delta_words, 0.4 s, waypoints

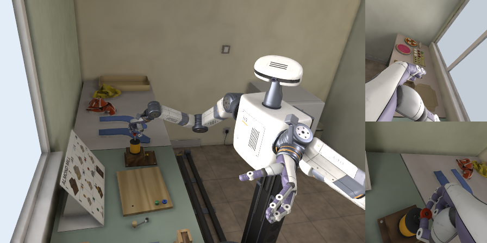R -206 868 1390, -8 99 -11, -80 0 61, 9, tips 17 29 106, 18 63 108, 6 44 68, -10 41 60, -22 41 55. L 218 468 518, -87 39 -31, -37 -7 93, 96, tips 15 12 123, 21 -106 124, 4 -106 125, -13 -107 122, -28 -104 102. Base. Camera 1040, 4 48 88, 100 -8 0

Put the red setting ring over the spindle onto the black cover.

R down 6 tipaway 0 close 3t500500499i500497499m500500500r500500499l500500500 L right 0 B500500500
